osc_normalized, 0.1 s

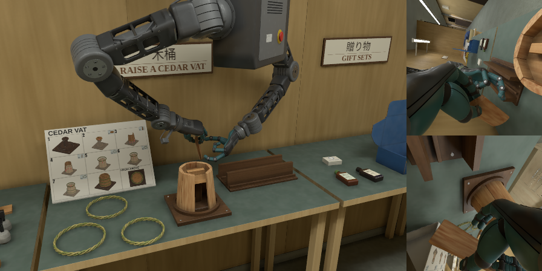R 184 -30 175, 91 41 -7, -35 65 -67, 70, tips 15 4 124, 23 89 126, 6 89 125, -10 40 66. L 197 34 230, 26 -64 -73, 85 51 -15, 7, tips 15 -36 124, 24 -58 125, 6 -59 124, -10 -42 56. Base. Camera -464 1096 692, 48 -81 -33, -86 -51 -1

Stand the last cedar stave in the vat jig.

[0.002, -0.025, 0.010, 0.079, 0.062, -0.106, -0.47, 0.000, 0.000, 0.000, 0.000, 0.000, 0.000, 0.000, 0.000, 0.000, 0.000, 0.000, 0.000, 0.000, 0.000, 0.000, 0.000, 0.000, 0.000, 1.00, 0.000, 0.000, 0.000, 0.000, 0.000, 0.000, 0.000, 0.000, 0.000, 0.000, 0.000, 0.000, 0.000, 0.000, 0.000]
